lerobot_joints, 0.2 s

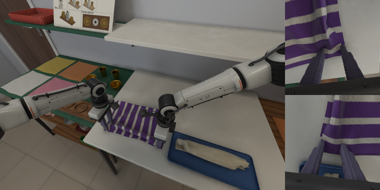R joints 94 30 -127 108 -97 56 19, 389 -142 806, -1 0 -100, 87 -50 -1, 38. L joints 74 19 -94 70 79 -77 -67, 522 106 806, -2 1 -100, -87 49 2, 38. Torso joints 401. Base. Head -10 45. Camera 150 -14 1373, 70 -12 -71, -17 -99 0
{"right_j1.pos": 94.4, "right_j2.pos": 29.9, "right_j3.pos": -126.9, "right_j4.pos": 108.0, "right_j5.pos": -97.0, "right_j6.pos": 55.7, "right_j7.pos": 18.5, "right_grip.pos": 29, "left_j1.pos": 73.7, "left_j2.pos": 19.3, "left_j3.pos": -94.2, "left_j4.pos": 70.5, "left_j5.pos": 78.9, "left_j6.pos": -76.9, "left_j7.pos": -66.6, "left_grip.pos": 29, "t1.pos": 401.1, "forward.pos": 0.0, "left.pos": 0.0, "turn_left.pos": 0.0, "pan.pos": -9.9, "tilt.pos": 45.0}

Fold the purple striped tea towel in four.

{"right_j1.pos": 94.4, "right_j2.pos": 29.8, "right_j3.pos": -126.9, "right_j4.pos": 108.5, "right_j5.pos": -97.3, "right_j6.pos": 55.8, "right_j7.pos": 19.2, "right_grip.pos": 35, "left_j1.pos": 73.6, "left_j2.pos": 20.1, "left_j3.pos": -94.3, "left_j4.pos": 71.7, "left_j5.pos": 78.6, "left_j6.pos": -76.7, "left_j7.pos": -66.1, "left_grip.pos": 34, "t1.pos": 400.9, "forward.pos": 0.1, "left.pos": 0.0, "turn_left.pos": 0.0, "pan.pos": -9.8, "tilt.pos": 45.0}
